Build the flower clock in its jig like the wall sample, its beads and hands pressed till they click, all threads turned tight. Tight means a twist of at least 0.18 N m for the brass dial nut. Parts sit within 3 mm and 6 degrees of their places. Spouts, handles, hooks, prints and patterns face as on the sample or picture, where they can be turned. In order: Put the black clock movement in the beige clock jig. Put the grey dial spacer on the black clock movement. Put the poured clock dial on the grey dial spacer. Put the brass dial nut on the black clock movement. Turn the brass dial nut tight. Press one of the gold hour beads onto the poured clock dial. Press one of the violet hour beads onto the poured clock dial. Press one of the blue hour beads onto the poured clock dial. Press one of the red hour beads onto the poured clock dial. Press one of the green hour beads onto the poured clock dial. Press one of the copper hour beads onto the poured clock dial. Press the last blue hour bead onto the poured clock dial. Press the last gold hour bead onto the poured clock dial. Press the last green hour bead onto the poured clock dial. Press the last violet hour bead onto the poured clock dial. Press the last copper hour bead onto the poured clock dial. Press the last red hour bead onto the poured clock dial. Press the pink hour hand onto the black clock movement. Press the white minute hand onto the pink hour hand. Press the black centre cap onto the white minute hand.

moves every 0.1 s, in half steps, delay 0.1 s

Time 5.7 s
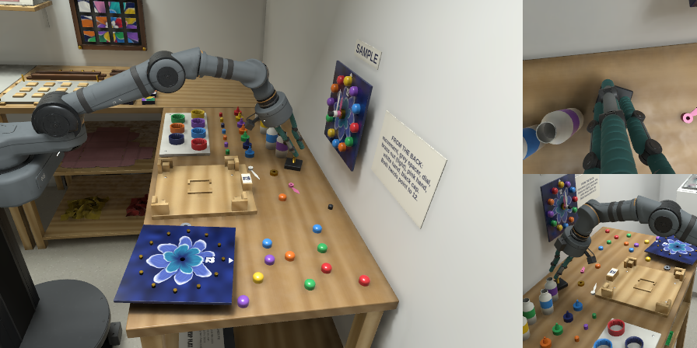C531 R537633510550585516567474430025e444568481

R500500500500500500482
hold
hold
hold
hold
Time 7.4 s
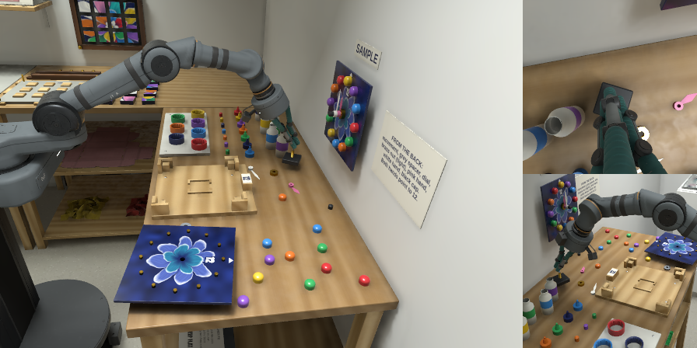C531 R534626508552585511558474423004e439560482

R417476451500538500500e419424519
R413478449500538502500e423438515
R415484447498540502500e429450512
R415490447498540502500e433460512
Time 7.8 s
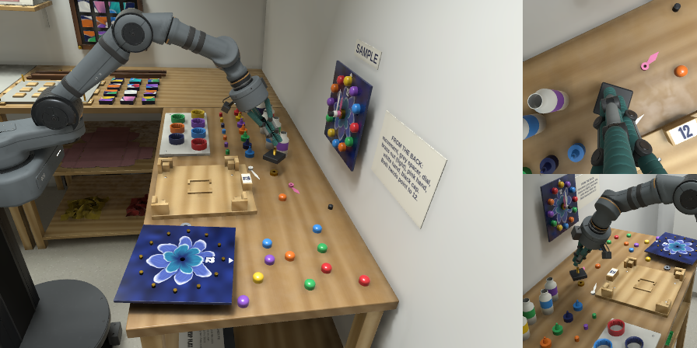C531 R517621498554584497536474410004e423543485

R413494449498540502500
R411498447498540502500
R410500445498540502500
R412502445498540504500
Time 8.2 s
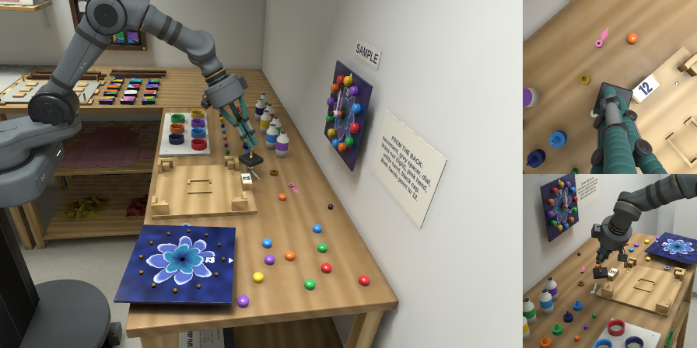C531 R499619487551584482509474404004e408535487

R413502447498540504500
R413502447498540502500
R413502449498540502500
R417504451498538502500
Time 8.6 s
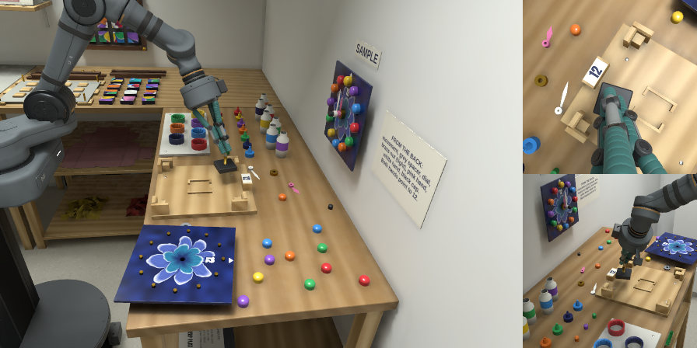C531 R480619475543585469482474405004e396531488

R433518460498530502500
R454530473500520502500
R477532485500512502500
R492526495
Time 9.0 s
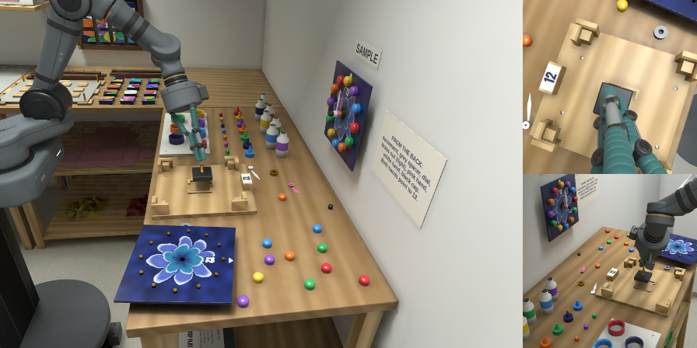C531 R467621468536585461463474411004e391529488

R498516498
hold
hold
R500500500
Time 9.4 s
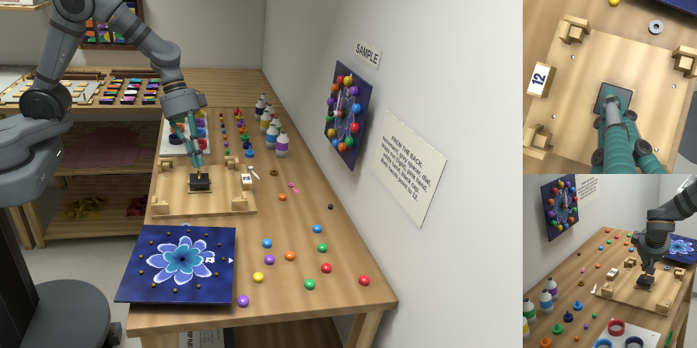C531 R465626466534585460460474412004e392530488

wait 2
R500502500502500504500
R502504502502500506500
R506506500504500508500
R506506498507500510500
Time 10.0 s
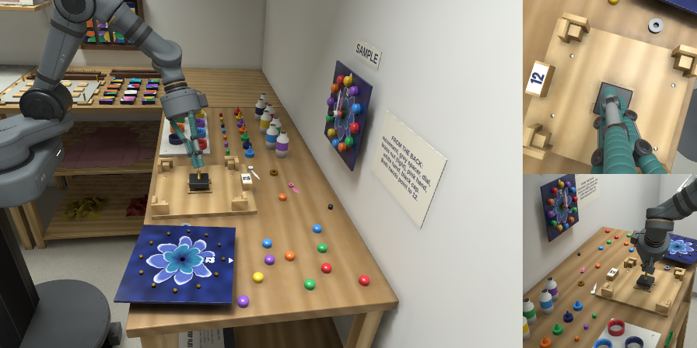C531 R465627466532586460461474412004e393530488

R504504498506498508500
R502504500504498506500
R500504502
R502504500
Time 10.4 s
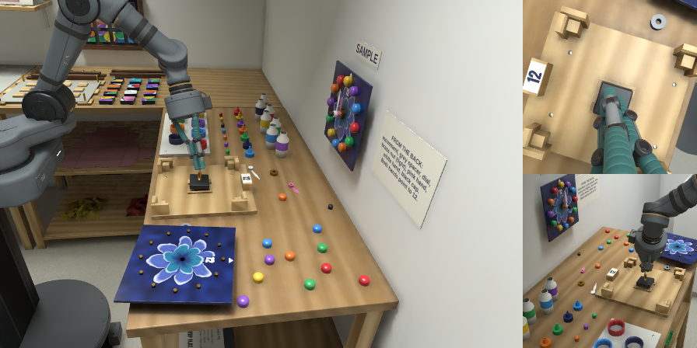C531 R466628466527589464463475410004e396531486

R504504498
R506502496
hold
R500500500496500496500
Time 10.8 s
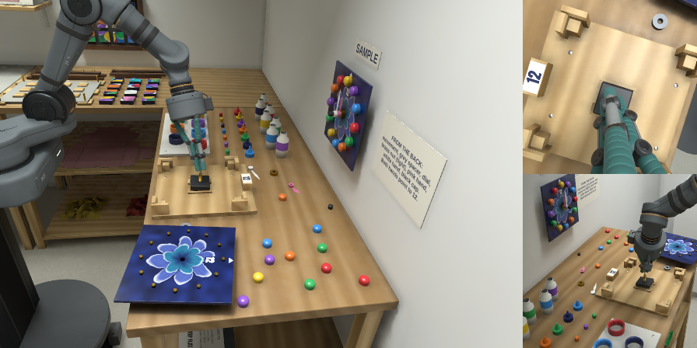C531 R467628466527589464463475410004e398531485

R496502502491500489500
R490506507489500485500
R490506507491500489500
R494504504496500494500
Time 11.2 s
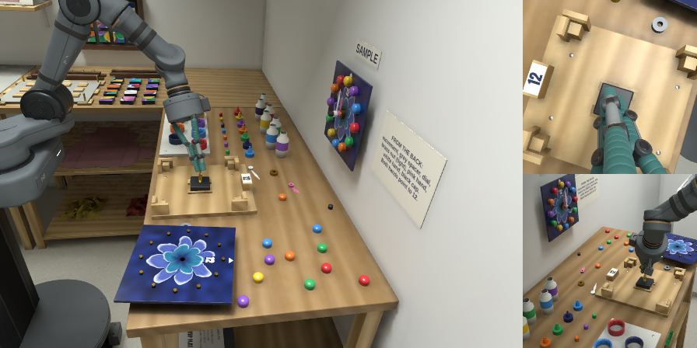C531 R466629466533586460461473412004e395531488

R498504502
R498504502
hold
hold
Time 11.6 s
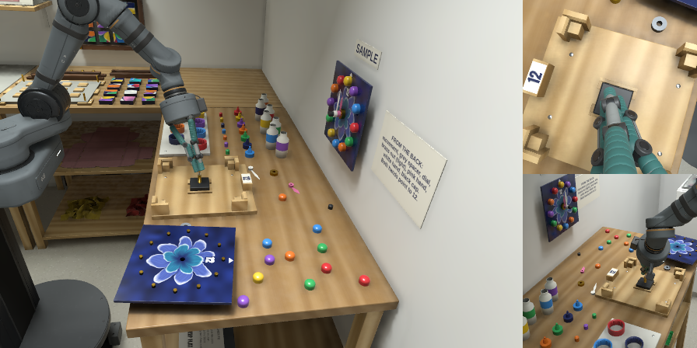C531 R465630467535584458461473412004e394532490

R500502500500500502517
hold
hold
hold
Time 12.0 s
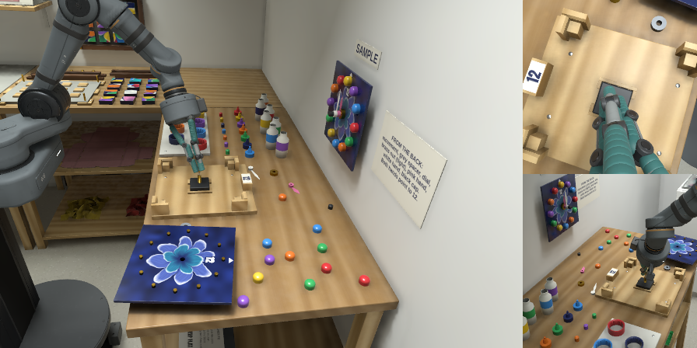C531 R465630467534584458461472412010e394532490

hold
hold
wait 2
R500496500
R500482500502498502500
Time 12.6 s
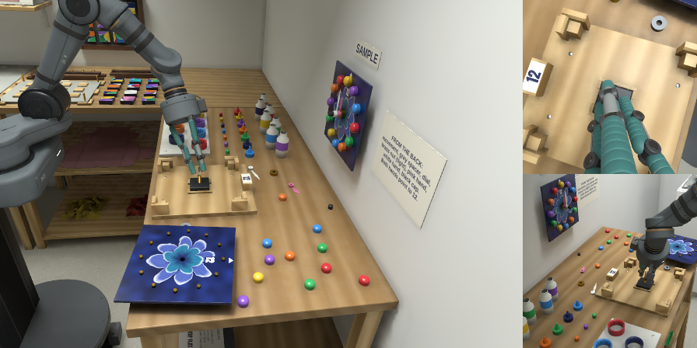C531 R465630467534584458461472412023e394532489

R500468496506496506517
R499462476513492513500
R497466452517486519500
R495484426521482523500
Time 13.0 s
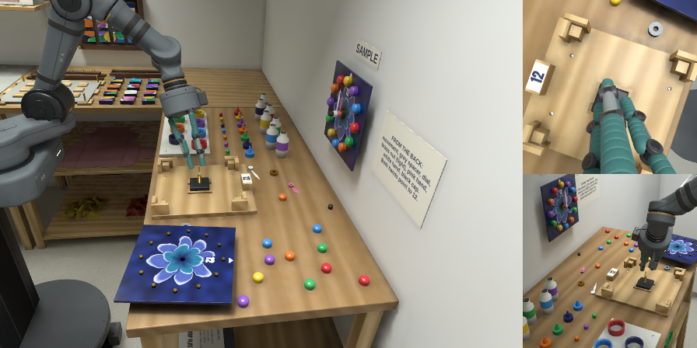C531 R465623464530589465467475409030e392529485

R494504408524480525500
R494518398524480527500
R494526396522480525500
R492530400522482525500
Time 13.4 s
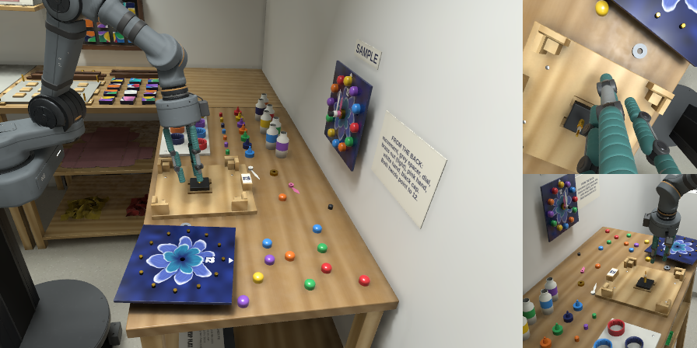C531 R463625444517597483483486402040e397527468

R492534406522482525500
R493544422517484519500
R495554446511488511500
R496548474504494506500
